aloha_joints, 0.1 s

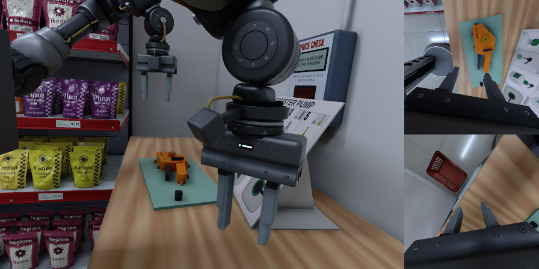R joints 114 4 -119 68 -73 32 93, 619 -112 116, 0 0 -100, -86 51 0, 42. L joints 151 43 -130 118 -76 39 60, 425 344 244, 0 -1 -100, 100 -7 0, 57. Torso joints 625. Base. Camera 553 -383 281, 2 98 -19, 100 -1 7
[2.630, 0.755, -2.277, 2.063, -1.333, 0.676, 1.052, 0.52, 1.984, 0.073, -2.086, 1.179, -1.279, 0.565, 1.620, 0.38, 0.625, 0.000, 0.000, 0.000]

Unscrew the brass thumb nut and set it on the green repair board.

[2.630, 0.754, -2.345, 1.971, -1.354, 0.660, 0.446, 0.39, 1.984, 0.073, -2.086, 1.179, -1.279, 0.565, 1.620, 0.38, 0.626, 0.000, 0.000, 0.000]
